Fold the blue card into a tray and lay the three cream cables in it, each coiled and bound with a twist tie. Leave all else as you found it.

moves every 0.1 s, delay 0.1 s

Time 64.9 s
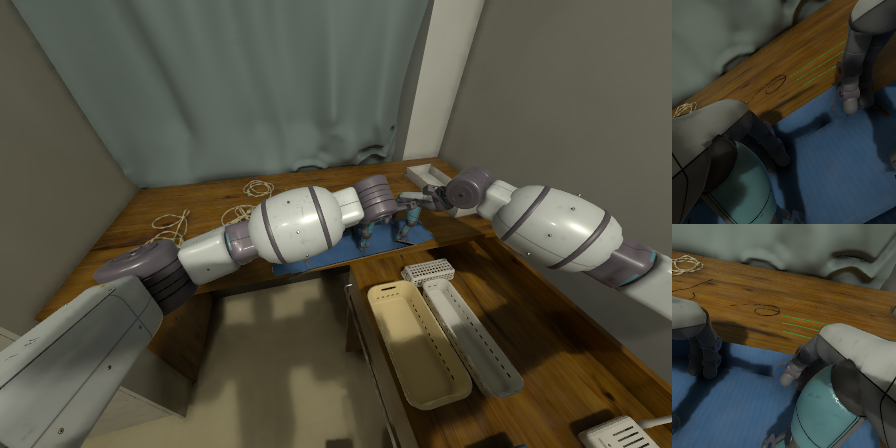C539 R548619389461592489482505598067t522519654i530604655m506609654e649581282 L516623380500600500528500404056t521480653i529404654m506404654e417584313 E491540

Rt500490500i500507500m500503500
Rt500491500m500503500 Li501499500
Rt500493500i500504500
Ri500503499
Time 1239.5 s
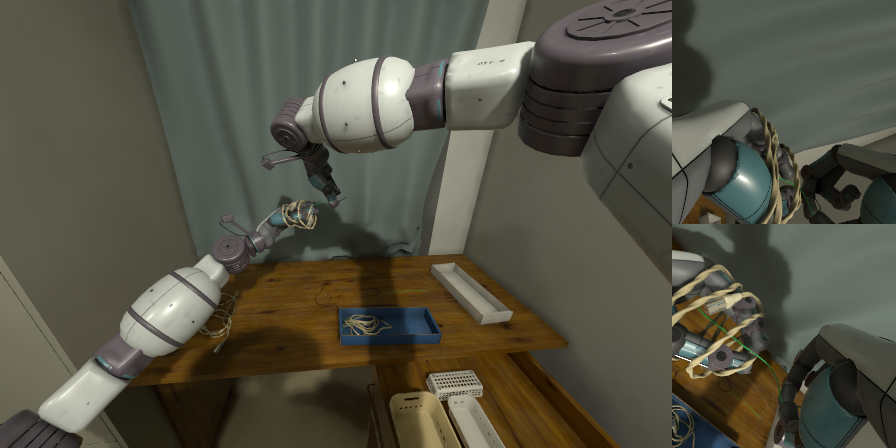C522 R500550406552585490501511599000t523551634i529565636m509556579e567488318 L481557411595470499500500400012t522456651i530424654m506424653e379615291 E500523

R501500500 Lm500500501
Lt499504501
hold
Li500499501
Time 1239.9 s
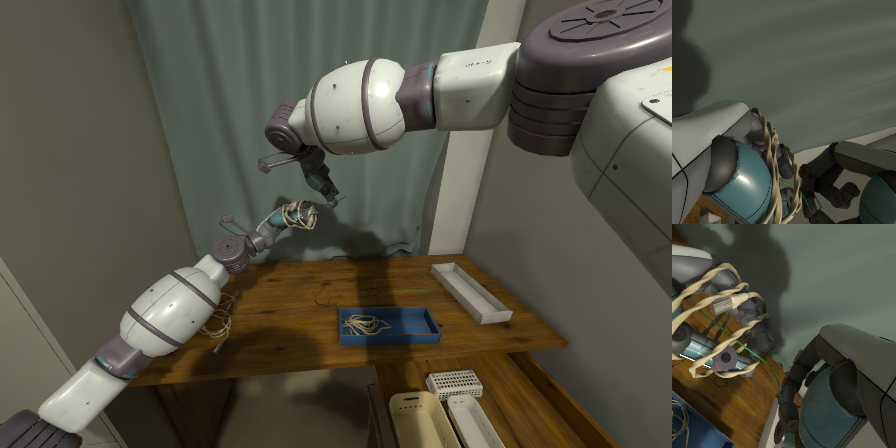C522 R500550406554583489501512599000t523551634i529565636m509556579e563488319 L481557411596470500500500400013t522458652i530424654m506425654e379615291 E500523

hold
L499500500
L499500500t500502501m499500500
hold
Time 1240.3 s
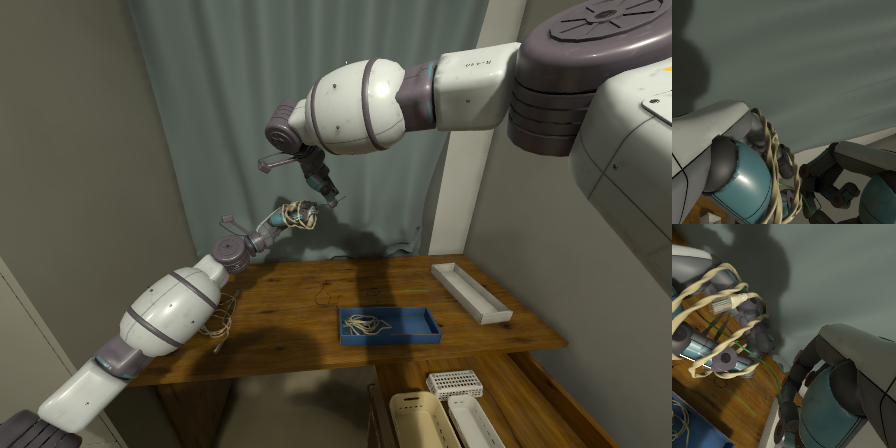C522 R500550406554583489501512599000t523551634i529565636m509556579e563488319 L481557411596470500500500400014t522459652i530424654m506425654e379615291 E500523

hold
Lt500501500i500501500
hold
R498500500500499499500
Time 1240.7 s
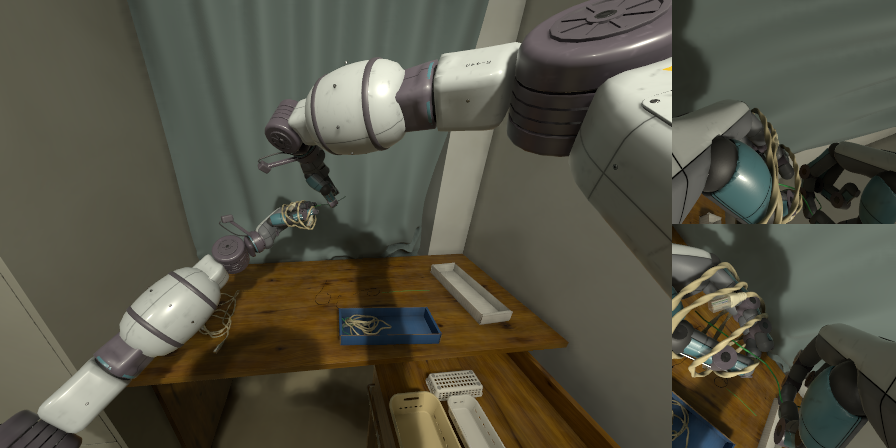C522 R500550406554583490501512599000t523551634i529565636m509556579e563488319 L480557411596470500500500400013t522458653i529424654m506426654e379615291 E500523

R494502502498497494500
R490504503496496490500
R489507503496497491500
R492509503498498495500
